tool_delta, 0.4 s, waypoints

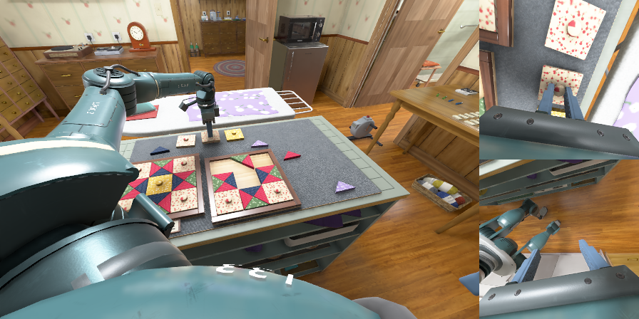R 358 295 73, -22 97 -6, 93 23 29, 75. L -125 426 624, -1 100 0, -21 0 98, 20. Base. Head 38 43. Camera 470, 0 68 73, 100 0 0

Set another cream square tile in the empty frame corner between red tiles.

R500500500 L479476465499499500497 B500500500
